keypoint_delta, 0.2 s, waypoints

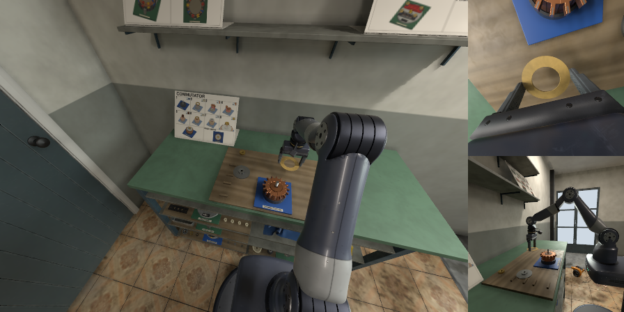R 284 592 529, 0 100 0, -98 0 21, 94. Base. Camera 690, 0 72 70, 100 0 0

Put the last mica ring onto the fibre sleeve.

R472479461488500501511499496 B500500500
